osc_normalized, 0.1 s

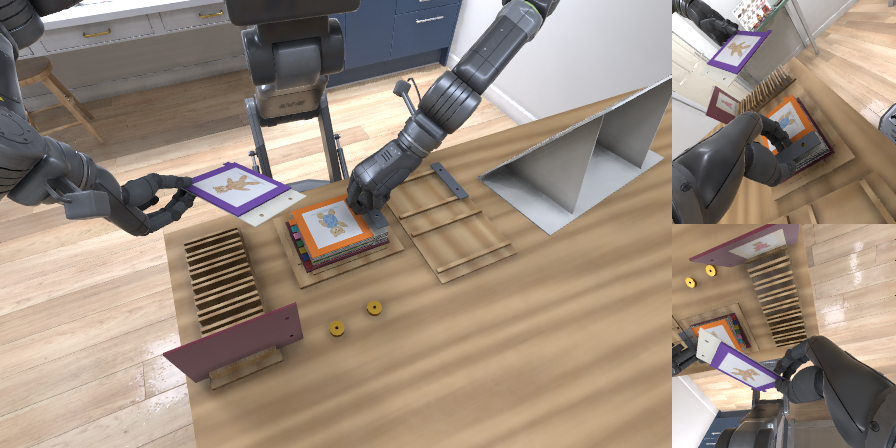R 467 -269 189, -62 71 -35, 22 -26 -94, 0, tips 15 40 124, 25 53 125, 6 55 125, -10 43 56, -22 42 50. L 467 25 58, 1 -3 -100, -10 99 -3, 20, tips 15 -30 124, 24 -64 125, 6 -64 125, -10 -40 59, -20 -38 55. Base. Camera 870 -165 556, -59 18 -79, 30 96 0

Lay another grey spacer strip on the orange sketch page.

[0.000, 0.000, 0.000, 0.000, 0.000, 0.000, 1.00, 0.000, 0.000, 0.000, -0.001, 0.006, 0.003, -0.002, -0.008, -0.007, 0.000, 0.000, 0.000, 0.000, 0.000, 0.000, -0.002, -0.002, -0.010, 0.000, 0.000, 0.000, 0.90, 0.000, 0.000, 0.000, 0.000, 0.000, 0.000, 0.000, 0.000, 0.000, 0.000, 0.000, 0.000, 0.000, 0.000, 0.000, 0.000, 0.000, 0.000]
